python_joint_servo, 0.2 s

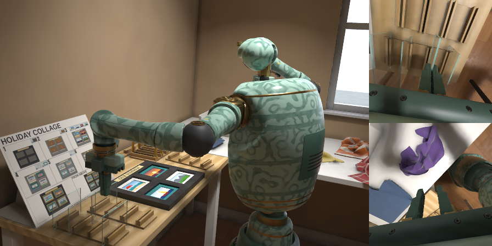R joints 103 84 -55 129 -137 162 -94, 321 -370 306, -1 0 -100, -96 29 1, 26. L joints 105 118 -95 103 -128 110 -121, 237 635 128, -3 0 -100, -94 -33 2, 2. Torso joints 253. Base. Camera -608 1219 605, 65 -72 -24, -73 -68 6
right.servo_j([1.801, 1.468, -0.961, 2.253, -2.384, 2.829, -1.641])
right.gripper.move(0.026)
left.servo_j([1.838, 2.056, -1.652, 1.790, -2.239, 1.927, -2.118])
left.gripper.move(0.002)
torso.move(0.253)
base.move(0.000, 0.000, 0.000)

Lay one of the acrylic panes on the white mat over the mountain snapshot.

right.servo_j([1.798, 1.468, -0.960, 2.252, -2.382, 2.826, -1.638])
left.servo_j([1.846, 2.022, -1.666, 1.949, -2.272, 2.005, -1.966])
left.gripper.move(0.000)
